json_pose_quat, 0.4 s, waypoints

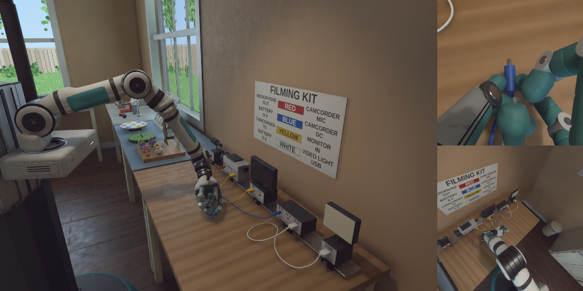R 657 -58 42, 16 -80 -58, -66 34 -66, 24, tips 0 24 109, 26 -8 108, 10 6 147, 16 -19 81, -9 -7 146. Base. Camera 625 -966 649, 6 94 -34, 100 -7 -2
{"arm": {"position": [0.657, -0.058, 0.042], "rotation": [0.097, 0.355, -0.814, 0.450], "gripper": 0.024, "thumb": [0.000, 0.024, 0.109], "index": [0.026, -0.008, 0.108], "middle": [0.010, 0.006, 0.147], "ring": [0.016, -0.019, 0.081], "little": [-0.009, -0.007, 0.146]}, "base": [0.000, 0.000, 0.000]}

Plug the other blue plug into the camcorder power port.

{"arm": {"position": [0.659, -0.040, 0.074], "rotation": [0.057, 0.446, -0.748, 0.488], "gripper": 0.008, "thumb": [0.000, 0.028, 0.100], "middle": [-0.001, 0.000, 0.141], "ring": [0.013, -0.017, 0.093], "little": [-0.001, 0.000, 0.142]}}
